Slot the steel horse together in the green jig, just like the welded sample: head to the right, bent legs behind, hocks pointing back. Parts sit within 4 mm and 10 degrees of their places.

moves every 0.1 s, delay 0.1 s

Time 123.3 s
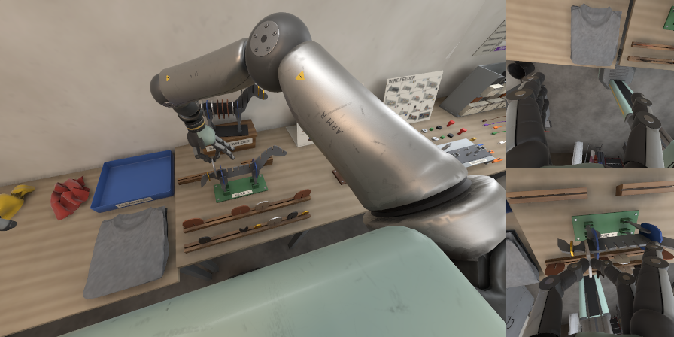C553 R460627358515599492595488528000t500491644i523587641m500507646r477578645e510526326 L373572273500600500596500527126t500576645i523426647m500426647r477426647e385488198 E484553

R502504499
R502504499e497509501
R501504499e498511502
R502505499
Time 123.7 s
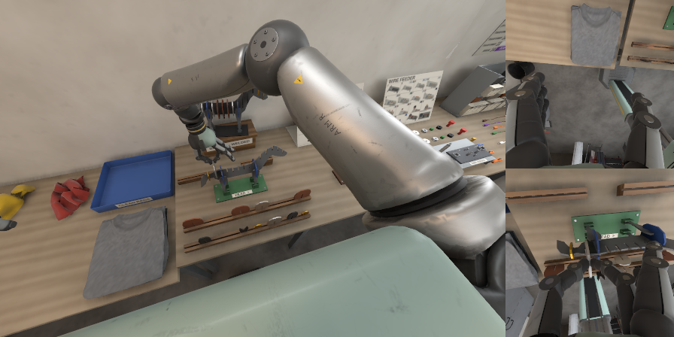C553 R460629358515599492595488528000t500491644i523587641m500507646r477578645e510528327 L373572273500600500596500527126t500576645i523426647m500426647r477426647e385488198 E484553

R502505499
R502504499
R502504498
R502505498
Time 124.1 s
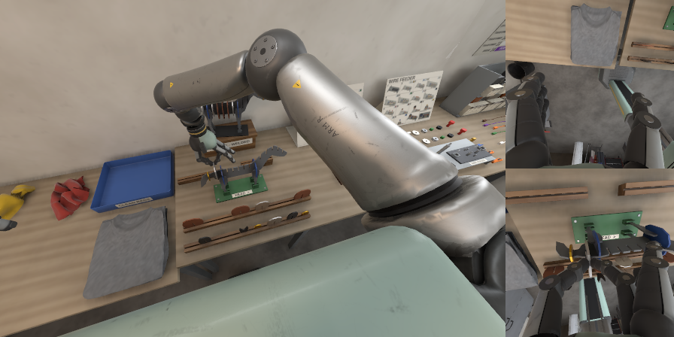C553 R460632358515599492595488528000t500491644i523587641m500507646r477578645e510530327 L373572273500600500596500527126t500576645i523426647m500426647r477426647e385488198 E484553

R502505499
R501505499
R501504499
R502504499
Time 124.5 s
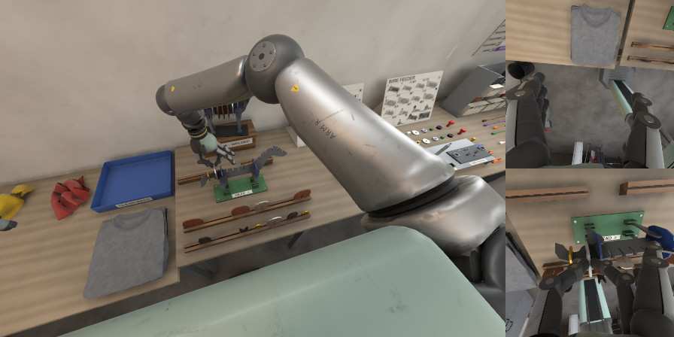C553 R460634358515599492595488528000t500491644i523587641m500507646r477578645e510532327 L373572273500600500596500527126t500576645i523426647m500426647r477426647e385488198 E484553

R502504499
R502505499
R502505499
R502505499
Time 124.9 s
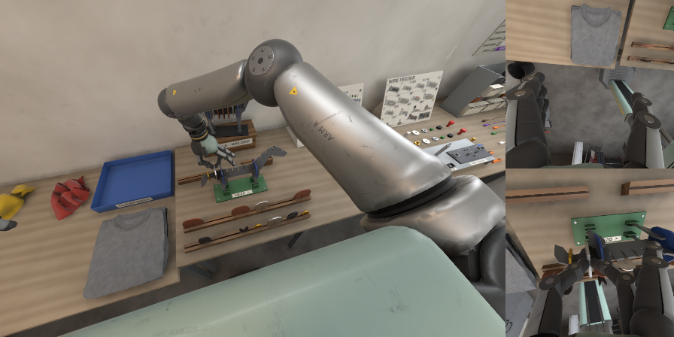C553 R460637358515599492595488528000t500491644i523587641m500507646r477578645e509534327 L373572273500600500596500527126t500576645i523426647m500426647r477426647e385488198 E484553

R502504499
R502502499
hold
hold
